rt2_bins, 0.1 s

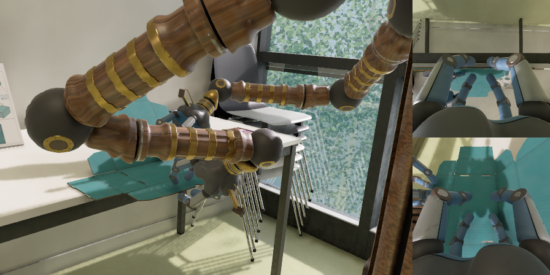R 662 -36 794, -1 79 -61, 71 -43 -56, 64, tips 0 -42 179, 42 0 179, 0 41 179, -42 0 179. L 489 45 750, 82 0 -57, -41 70 -58, 44, tips 0 32 179, 32 0 179, 0 -32 179, -31 0 179. Base. Camera -200 715 1128, 66 -71 -24, -72 -69 6

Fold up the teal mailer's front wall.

0 128 128 125 128 128 128 171 128 128 128 128 128 128 128 128 128 128 128 128 132 129 128 128 128 128 197 128 128 128 128 128 128 128 128 128 128 128 128 128 128 128
